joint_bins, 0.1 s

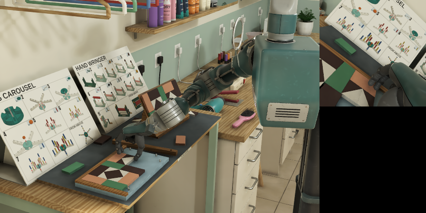R joints 42 46 -74 122 1 -90 90, 498 -135 929, 23 -7 -97, 92 -31 24, 45, tips 15 15 124, 24 75 125, 6 75 126, -10 40 66, -22 40 59. Torso joints 788. Base. Camera 245 1249 1609, 10 -93 -34, -99 -11 1

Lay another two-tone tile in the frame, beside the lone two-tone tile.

130 129 130 132 131 124 126 118 128 128 128 128 128 128 128 128 128 128 128 128 128 128 128 128 128 128 128
